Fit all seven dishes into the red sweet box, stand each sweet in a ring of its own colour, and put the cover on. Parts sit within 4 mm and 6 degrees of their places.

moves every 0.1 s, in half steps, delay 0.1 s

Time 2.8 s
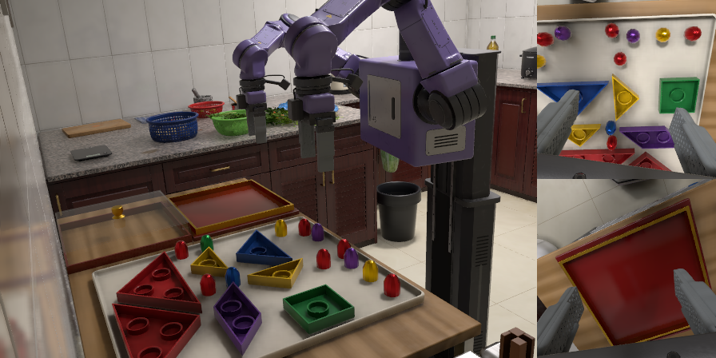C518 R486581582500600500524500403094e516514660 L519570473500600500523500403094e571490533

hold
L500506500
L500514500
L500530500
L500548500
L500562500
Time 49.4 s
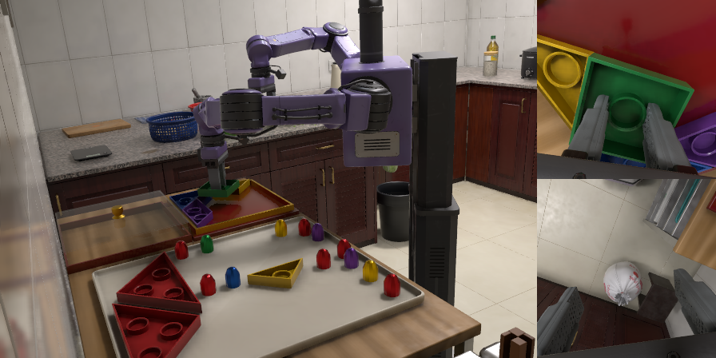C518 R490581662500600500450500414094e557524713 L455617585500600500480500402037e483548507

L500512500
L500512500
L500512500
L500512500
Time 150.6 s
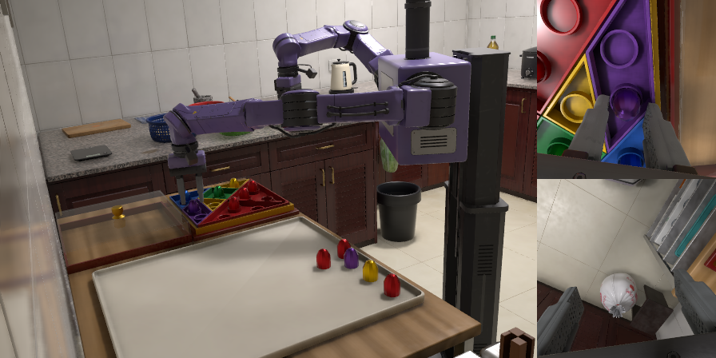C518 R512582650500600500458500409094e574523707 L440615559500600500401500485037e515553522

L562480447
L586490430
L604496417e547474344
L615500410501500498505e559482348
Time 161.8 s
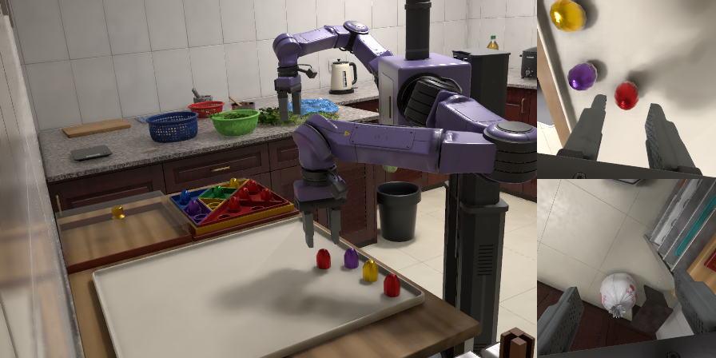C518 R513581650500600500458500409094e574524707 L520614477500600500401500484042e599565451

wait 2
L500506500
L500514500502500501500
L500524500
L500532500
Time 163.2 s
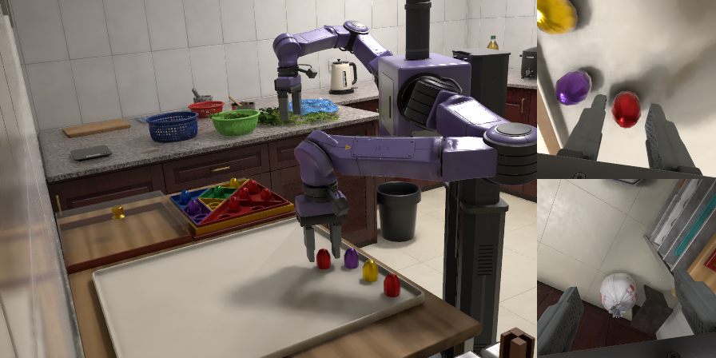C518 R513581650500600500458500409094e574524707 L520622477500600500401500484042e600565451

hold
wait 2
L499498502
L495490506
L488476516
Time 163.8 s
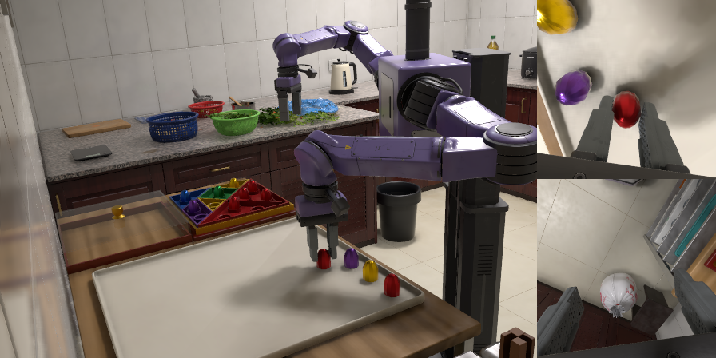C518 R513581650500600500458500409094e574524707 L520622477500600500401500484029e600565451

L471460536
L451450558
L431450583
L416458600
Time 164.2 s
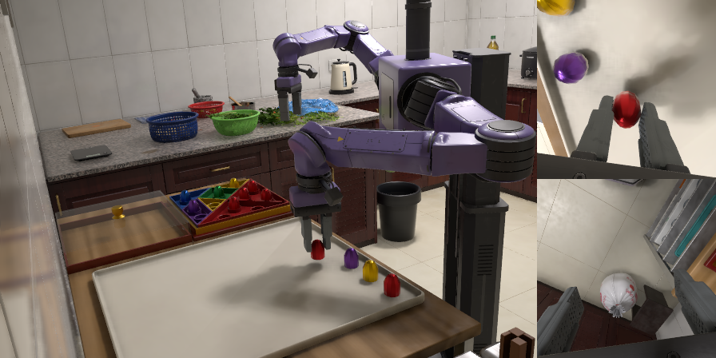C518 R513581649500600500458500409094e574524707 L516617482500600500401500484029e594563450

L409474609
L405486614
L405494616
L405498616
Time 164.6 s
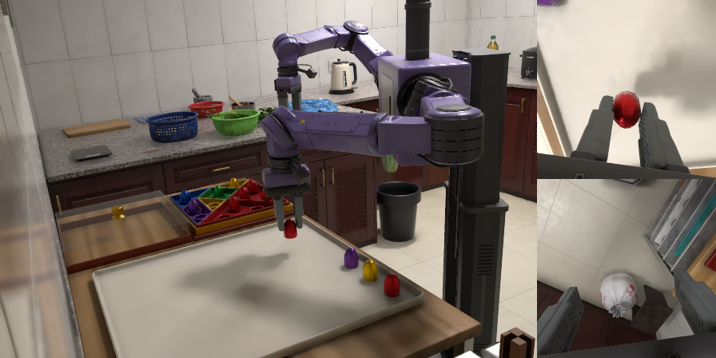C518 R512581650500600500458500409094e574524707 L502611497500600500401500484029e572554451

L404500615e366462570
L404500615e373470580
L404500618e381478589
L405500616e389482598
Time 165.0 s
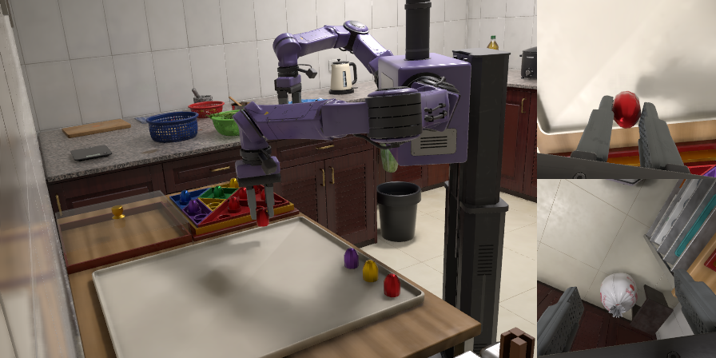C518 R513581650500600500458500409094e574524707 L486611515501600500401501484029e549546461

L408500613e402488601
L411500606e415494601
L425504591e430504592
L440506573
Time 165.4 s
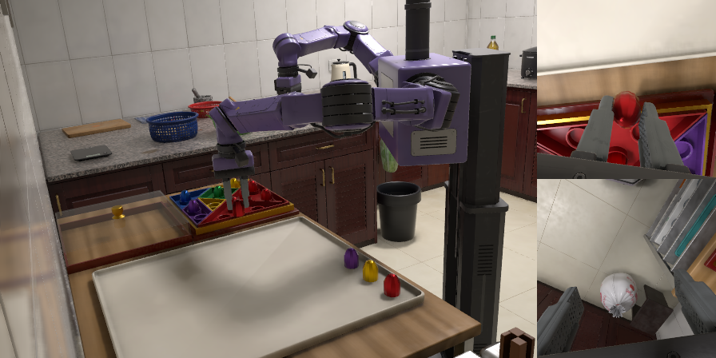C518 R512582650500600500458500409094e574524707 L471611533501600500401501485029e532544477

L460510547
L475508526
L487506510
hold
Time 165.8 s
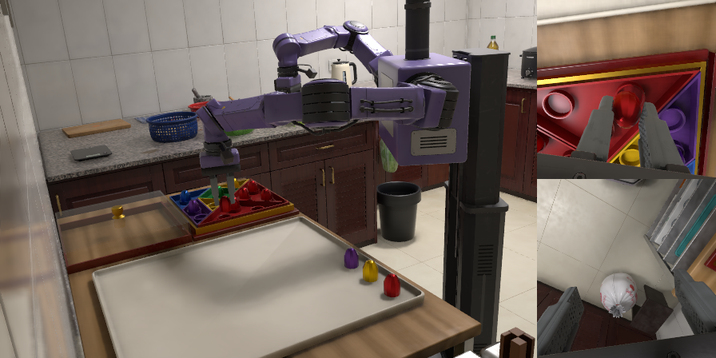C518 R512582650500600500458500409094e574524707 L463612543500600500401500484029e525545487

hold
hold
L500506500
L498512499
L498522499
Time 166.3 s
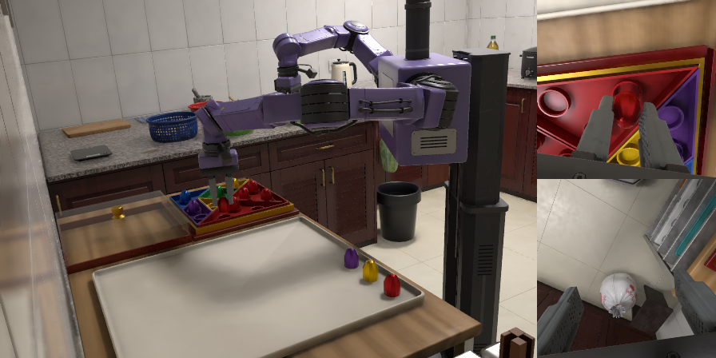C518 R513581650500600500458500409094e574524707 L463613543500600500401500484029e525545488

L498528499
L500528500
L500526500
L500518500
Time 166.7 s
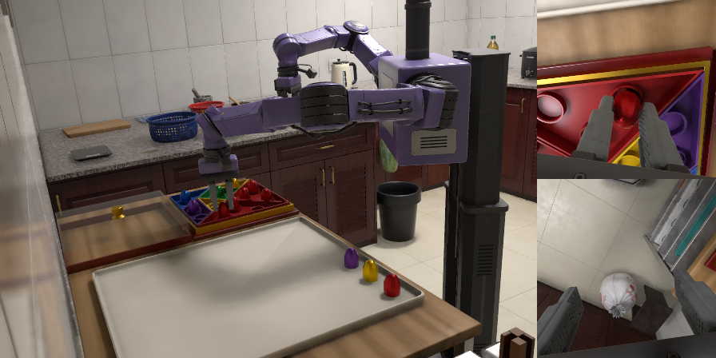C518 R512582650500600500458500409094e574524707 L462617543500600500401500484029e524546488

L500512500
hold
L500504500500500500510
L500502500500500500508
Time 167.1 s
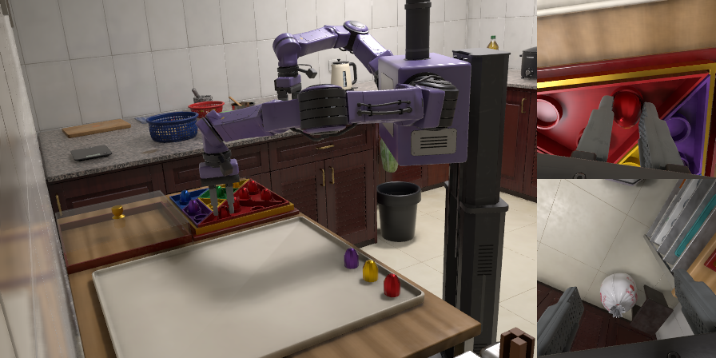C518 R513581650500600500458500409094e574524707 L462619543500600500401500484029e524547488

hold
hold
hold
hold
L500498500
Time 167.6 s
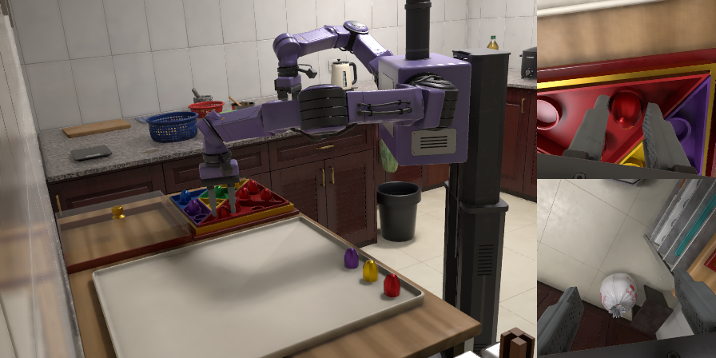C518 R513582650500600500458500409094e574524707 L462619543500600500401500484037e524547488

L500488500
L501476498
L502462497
L508454493
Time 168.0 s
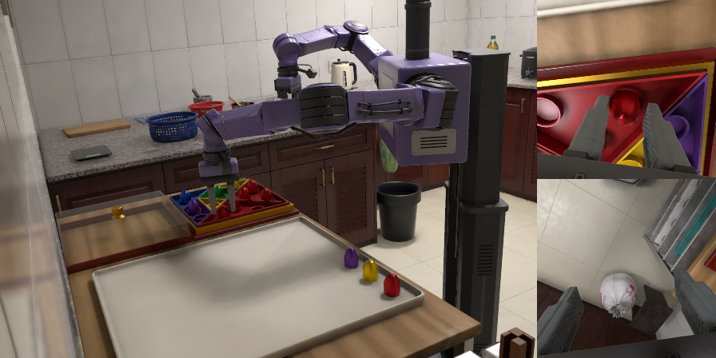C518 R512581650500600500458500409094e574524707 L462617543500600501401500484037e524547488

L523458477e519486469
L542468459
L568482434
L587492416
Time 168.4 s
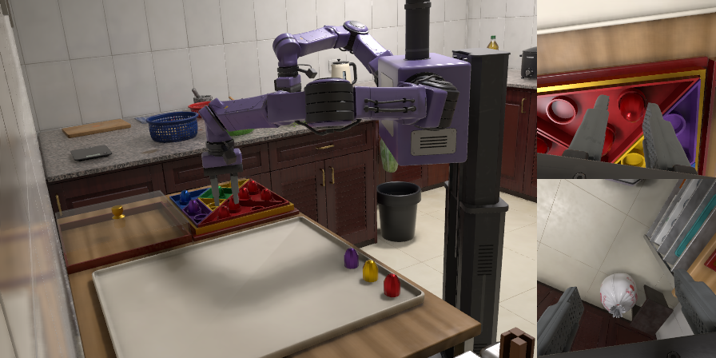C518 R512582650500600500458500409094e574524707 L466611539500600500401500484037e527544484

L601498401
L607500396498500499505e603516395
L610500396
L611500394
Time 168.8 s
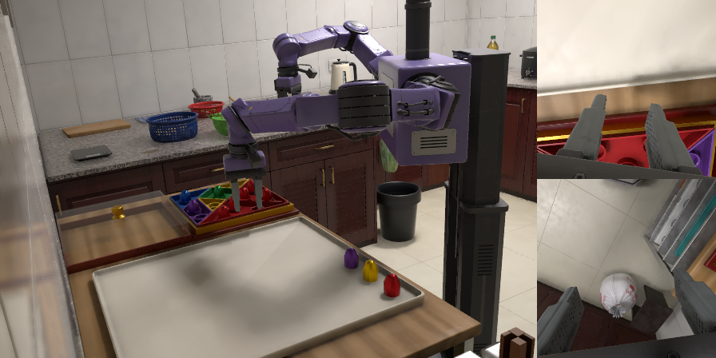C518 R513581650500600500458500409094e574524707 L482610524499600500401499484042e540544468

L610502393
L610500393
L611502394
L611502394
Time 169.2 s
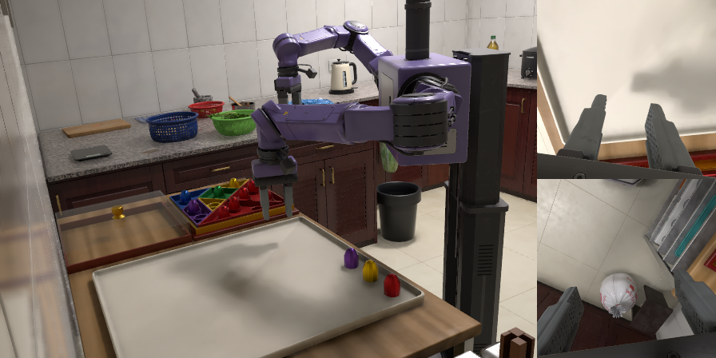C518 R513581650500600500458500409094e574524707 L500610507499600500401499484042e561549455

L611502394
L610502393
L607502396e663564509
L601504401
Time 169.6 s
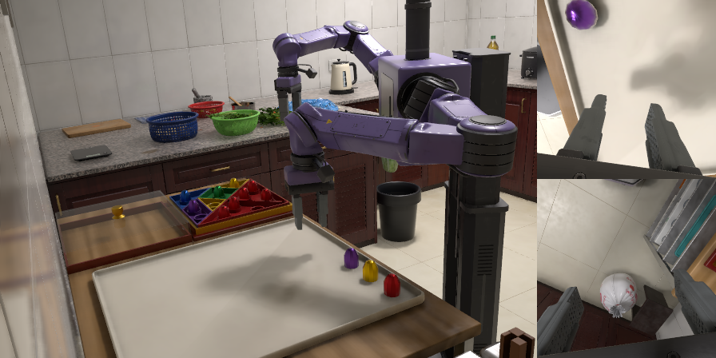C518 R513581649500600500458500409094e574524707 L519611489499600501401499484042e594564450

L590510415
L572516432
L549518454
L528516471
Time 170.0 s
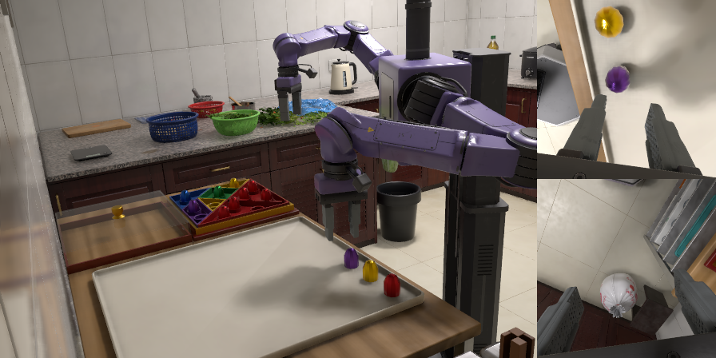C518 R513581650500600500458500409094e574524707 L531612478499600500401499484042e609569454

L514512486
hold
hold
hold
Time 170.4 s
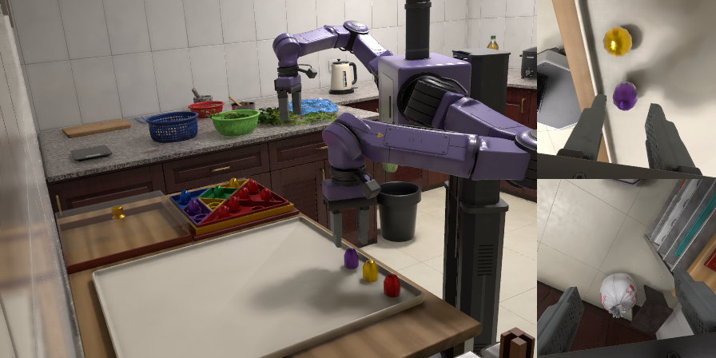C518 R513581650500600500458500409094e574524707 L534614476500600500401500484042e614571456

hold
L500506500
L500512500
L502524501
L502530501
L502532501500502500500
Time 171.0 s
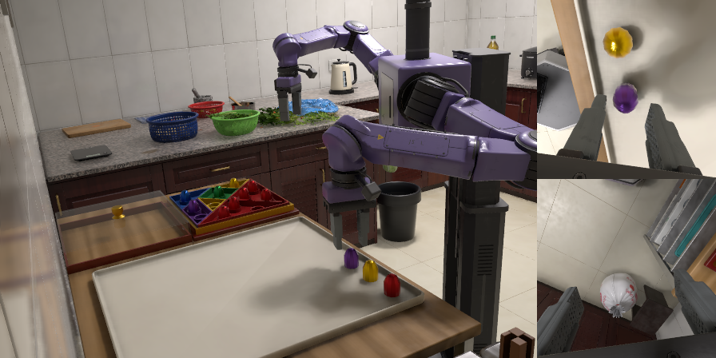C518 R513581650500600500458500409094e574524707 L534616476500600500401500484042e615571456

L500530500
L500524500
L500516500
hold
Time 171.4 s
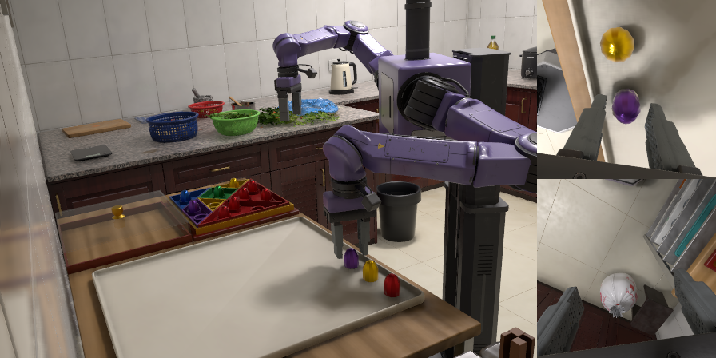C518 R513581650500600500458500409094e574524707 L534621476500600500401500485042e615572457

L500504500
hold
L500500500500500500483
hold
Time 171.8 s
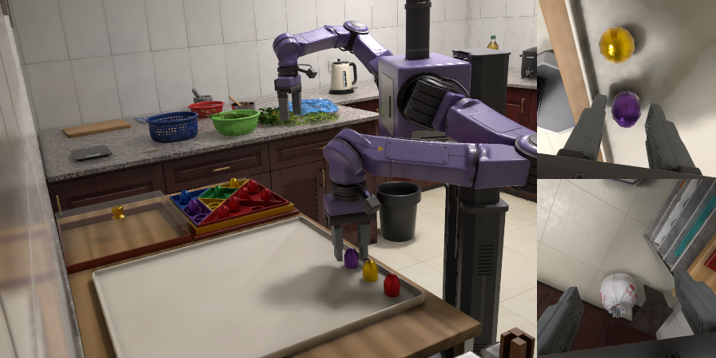C518 R513581650500600500458500409094e574524707 L534622476500600500401500485042e615573457

hold
hold
L500498500
L495490503
L487476510
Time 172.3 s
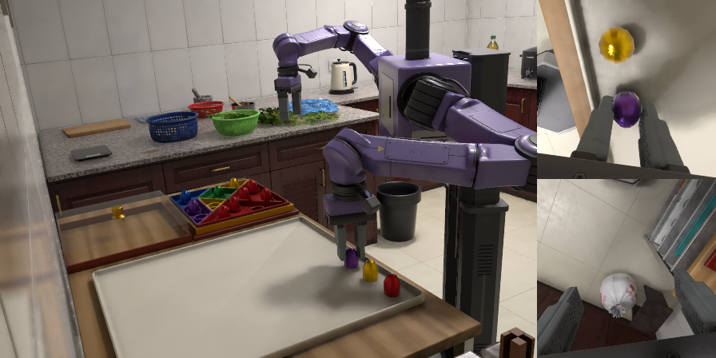C518 R513581650500600500458500409094e574524707 L534622476500600500401500485029e615573457

L470458525
L451442543
L428432563
L409430576
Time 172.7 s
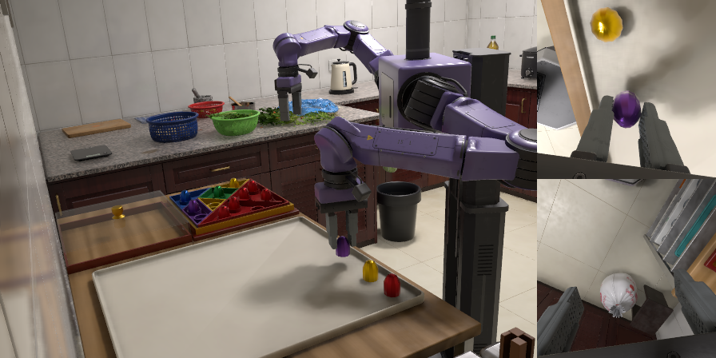C518 R513581649500600500458500409094e574524707 L529615480500600500401500485029e610569454

L400440584
L397454589
L395472591
L395486591
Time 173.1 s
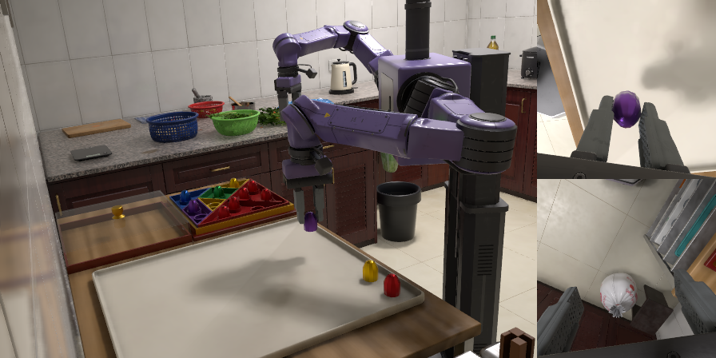C518 R512581650500600500458500409094e574524707 L513606493501600499401500485029e587559449

L395496591
L394500589
L394500589
L392500591
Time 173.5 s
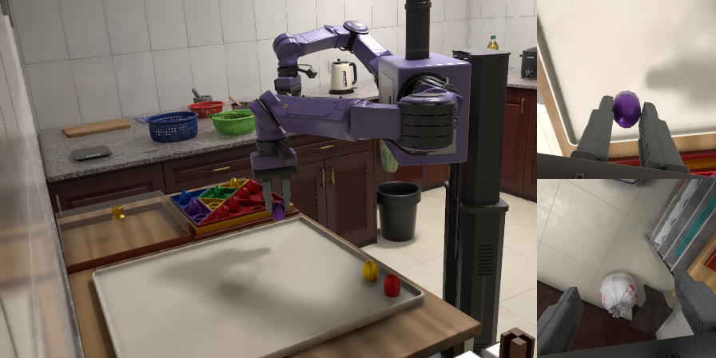C518 R513581650500600500458500409094e574523707 L496605507501600499401501485029e564550454

L392500591
L394500589
L394500589e401482590
L394500589e405494598
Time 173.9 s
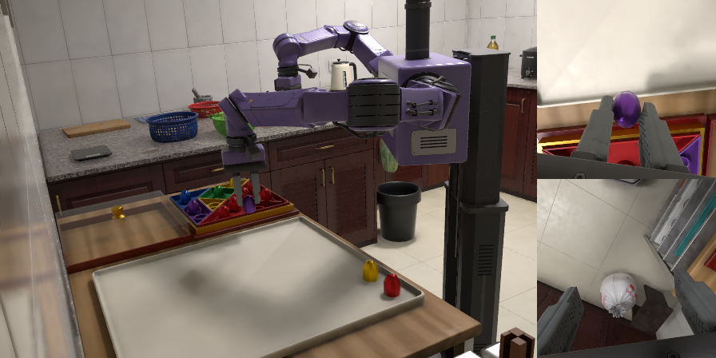C518 R512581650500600500458500409094e574523707 L479605521501600499401501485029e544543465

L394502589
L393506587
L399514583
L406524576
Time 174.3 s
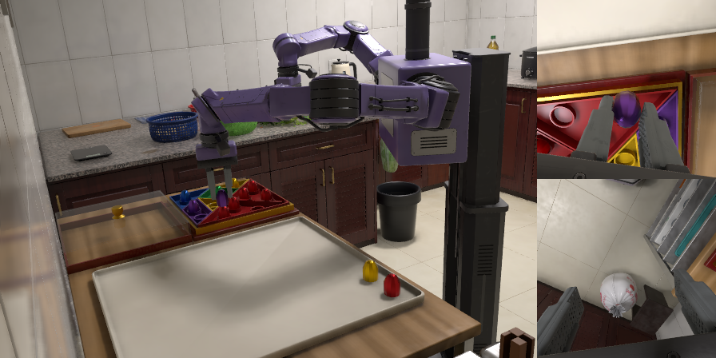C518 R512581650500600500458500409094e574524707 L462605535501600500401501485029e529542482

L422532563
L439538548
L458536531
L475530516
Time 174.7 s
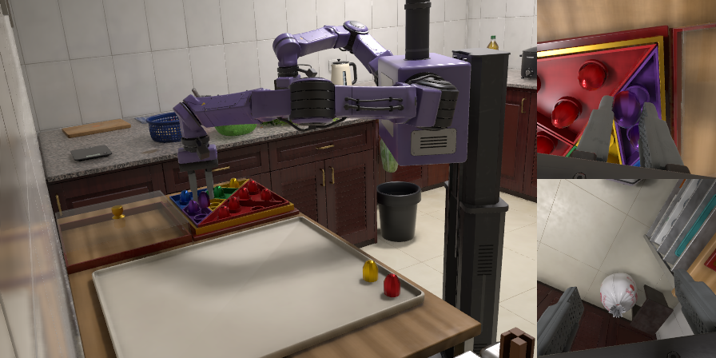C518 R512582650500600500458500409094e574524707 L449610546501600500401501485029e520545499

L486518504
L494510498
Le498510499
hold
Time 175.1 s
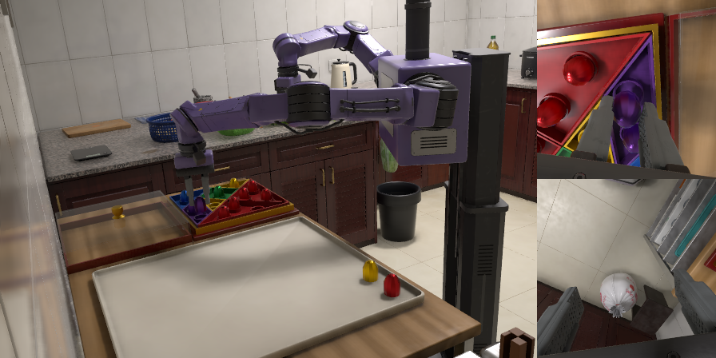C518 R512581650500600500458500409094e574524707 L447613547500600500401500485029e518547503

hold
hold
hold
L500506497
L500514497
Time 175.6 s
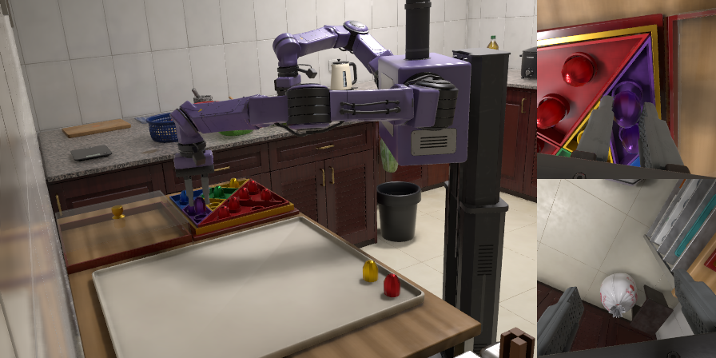C518 R512582650500600500458500409094e574524707 L447613547500600500401500485029e518548503

L500522497
L498526499
L498526499
L500524500
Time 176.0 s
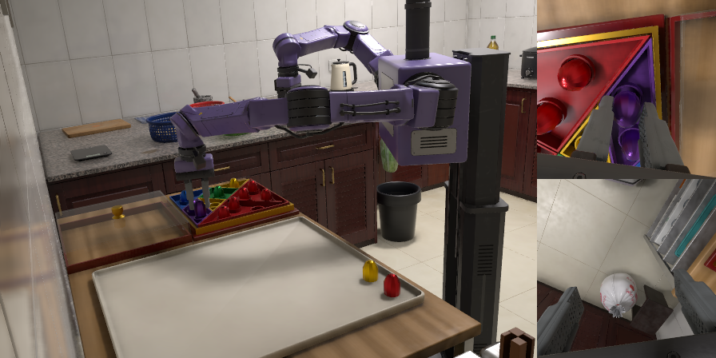C518 R513582650500600500458500409094e574524707 L447616546500600500401500485029e518549503

L500518500
L500512500
hold
L500502500500500500510
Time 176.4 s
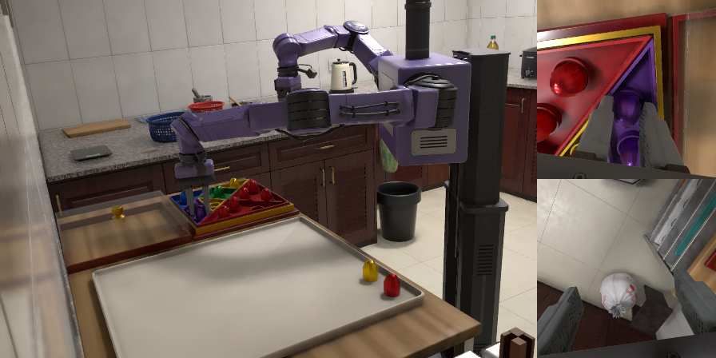C518 R513581650500600500458500409094e574524707 L447619546500600500401500485029e518551503

L502500501500500500508
hold
L500500500
L500498500
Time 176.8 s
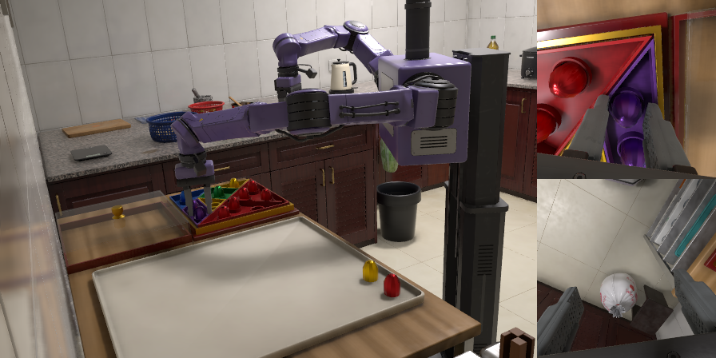C518 R512582650500600500458500409094e574524707 L447619546500600500401500485037e518551503

L500490500
L500478500
L501464498
L507454495
L520454481
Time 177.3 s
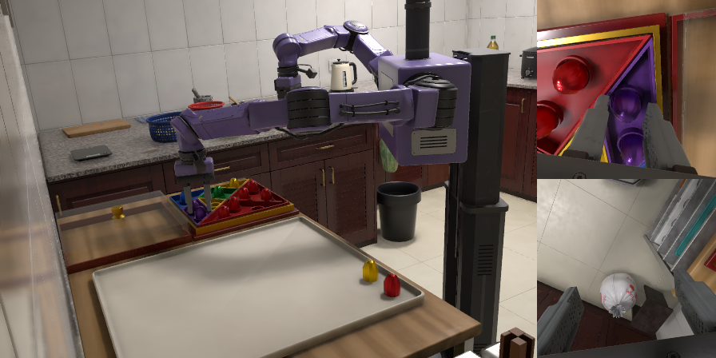C518 R512582650500600500458500409094e574524707 L447617546500600500401500485037e518550503

L537464466e522480441
L561476442
L581488424
L596494410
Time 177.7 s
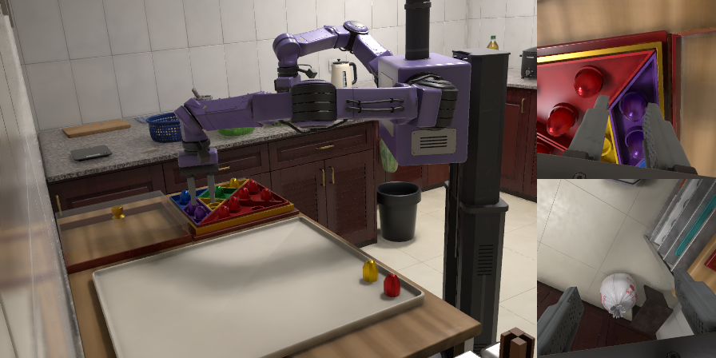C518 R512582650500600500458500409094e574524707 L452611542500600500401500485037e521546495

L606500405500500500505e580494377
L610500403e589504381
L610502403
L609502400
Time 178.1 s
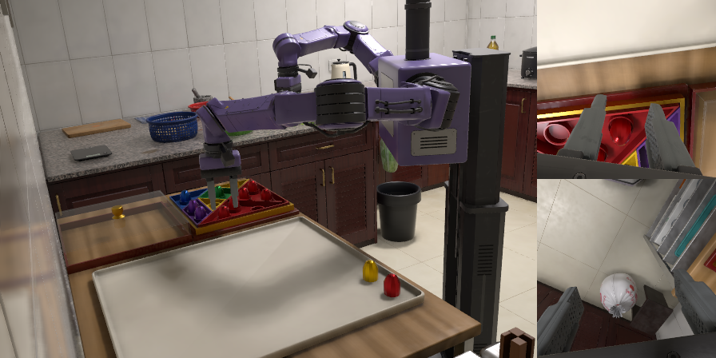C518 R513581650500600500458500409094e574524707 L467610528499600500401499485042e533544476

L609502400
L609502400500500497500
L610502403
L610500403
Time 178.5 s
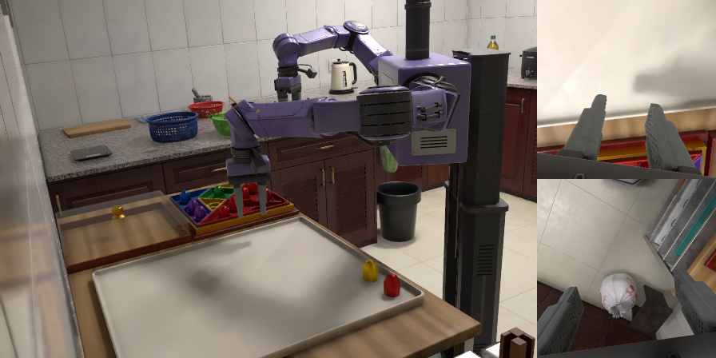C518 R512582650500600500458500409094e574524707 L485610512499600500401499485042e551546460

L610502403
L609502400
L609502400
L609500400e651562489
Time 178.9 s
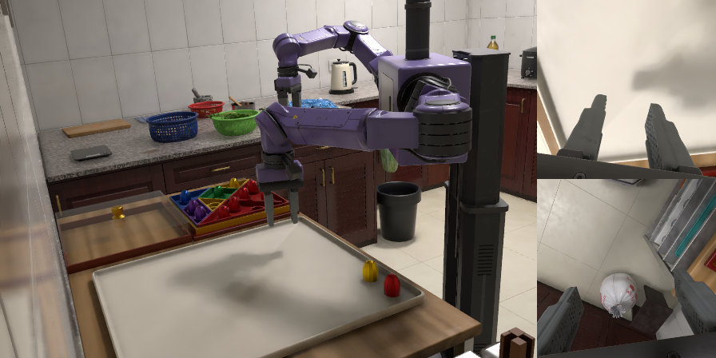C518 R513582650500600500458500409094e574524707 L502610497499600500401499485042e573554451

L608500402
L609502400
L608502399
L605504402
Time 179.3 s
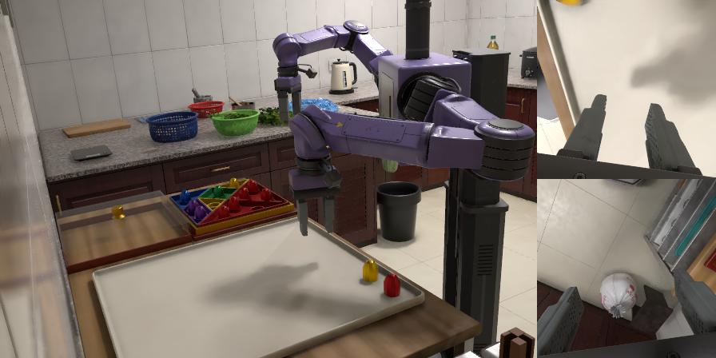C518 R513581650500600500458500409094e574523707 L519610481499600500401499485042e598564451

L599506410
L584514423
L567520441
L545522459
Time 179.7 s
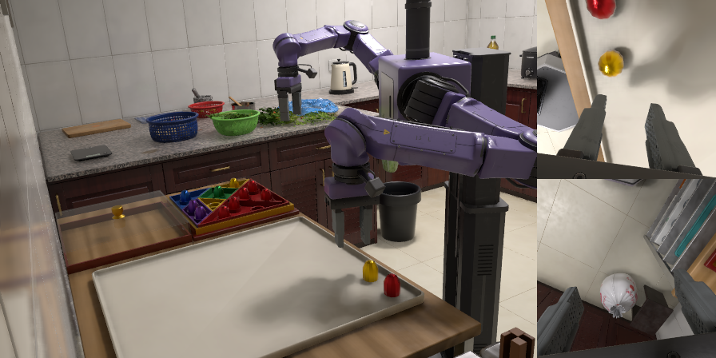C518 R513581650500600500458500409094e574523707 L535611467499600500401499485042e618572458

L527520475
hold
L505506494
hold
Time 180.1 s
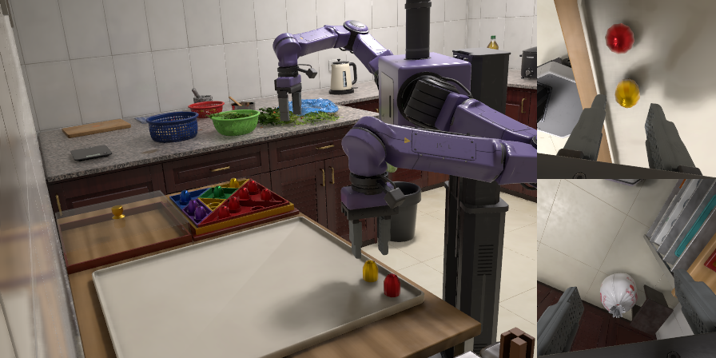C518 R513581650500600500458500409094e574523707 L541614462499600500401499485042e624575462

hold
hold
L498506499
L497514498
L497524498
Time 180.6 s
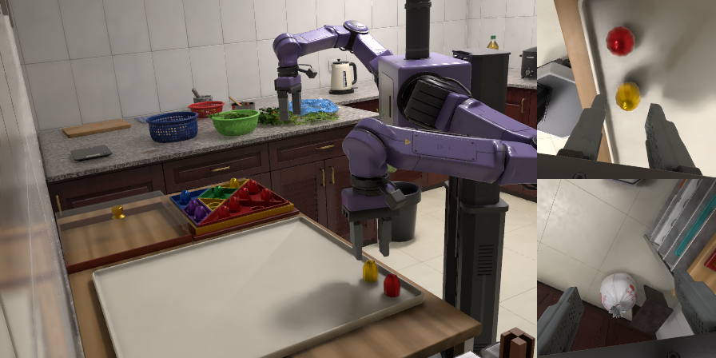C518 R513581650500600500458500409094e574523707 L541615462500600500401500485042e624575462

L498530496
L500532497e501522508
L501528498
L500522500
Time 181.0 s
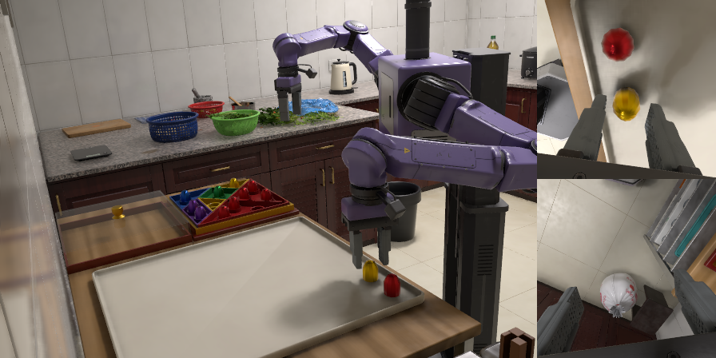C518 R513581650500600500458500409094e574523707 L541619461500600500401500485042e624577463

L500516500
L500508500
hold
hold
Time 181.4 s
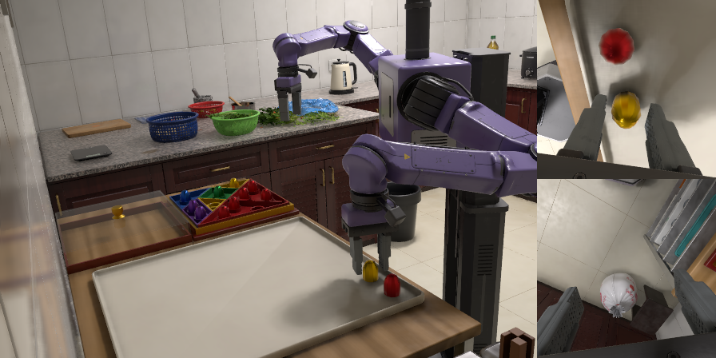C518 R513581650500600500458500409094e574523707 L541622461500600500401500485042e624579463

L500500500500500500483
hold
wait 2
L499498502
L496490505
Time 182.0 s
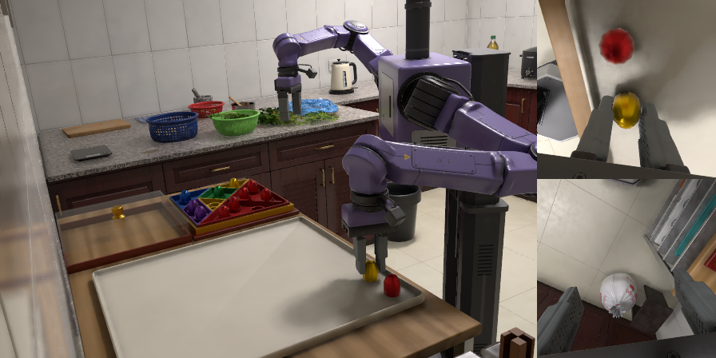C518 R513581650500600500458500409094e574523707 L541622461500600500401500485029e624579463

L490478513
L478460528
L463444547
L445434569
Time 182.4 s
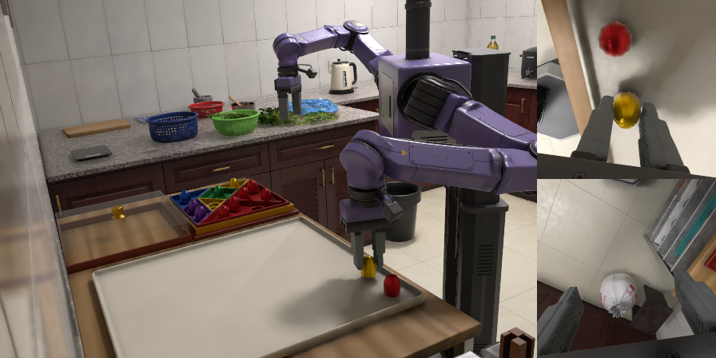C518 R513581649500600500458500409094e574523707 L540619463500600500401500485029e623577462

L430430585
L422438596
L418452604503500500500
L417470605
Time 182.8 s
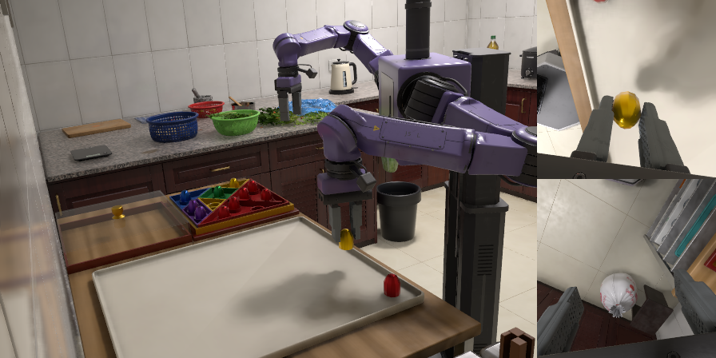C518 R513581650500600500458500409094e574523707 L529608475500600499401500485029e609568454

L417484605
L418494604
L418498604
L415500604
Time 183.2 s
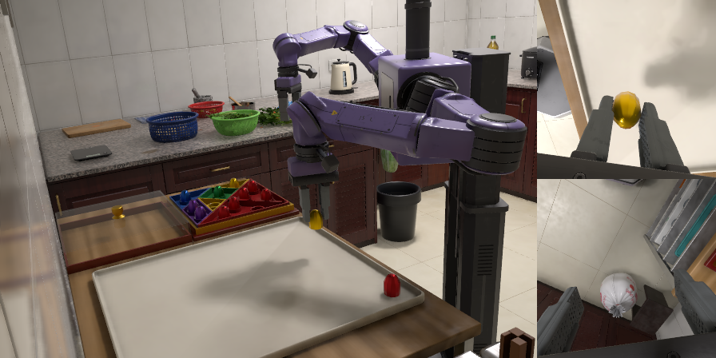C518 R513581649500600500458500409094e574523707 L516605491501600500401501485029e588559449

L415500604
L415500604
L415498604
L415498604
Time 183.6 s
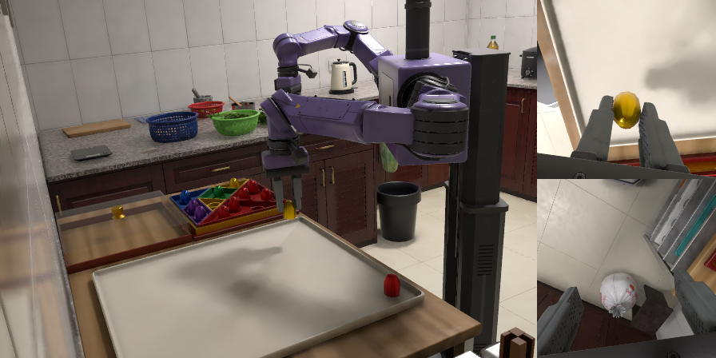C518 R512581650500600500458500409094e574523707 L502605507501600500401501485029e566551453

L414500603
L414500603
L414500603e397480585
L414500603e407484589
